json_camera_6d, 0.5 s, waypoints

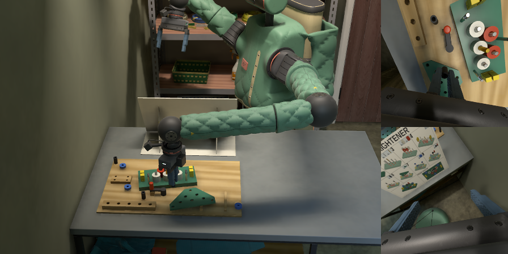R -84 -347 2092, -16 98 14, -91 -20 35, 110. L -60 186 1689, 2 85 52, 45 -47 76, 14. Base. Camera 1140, -2 -85 -53
{"right": {"position": [-0.084, -0.347, 2.092], "rotation": [-0.373, 0.076, -0.925, -0.914, -0.202, 0.352], "gripper": 0.110}, "left": {"position": [-0.060, 0.186, 1.689], "rotation": [-0.892, -0.223, 0.393, 0.451, -0.472, 0.757], "gripper": 0.014}, "base": [0.000, 0.000, 0.000]}

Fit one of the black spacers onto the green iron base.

{"right": {"position": [-0.085, -0.346, 2.092], "rotation": [-0.373, 0.076, -0.925, -0.914, -0.202, 0.352], "gripper": 0.110}, "left": {"position": [-0.017, 0.127, 1.746], "rotation": [-0.862, -0.251, 0.440, 0.506, -0.465, 0.726], "gripper": 0.011}, "base": [0.000, 0.000, 0.000]}
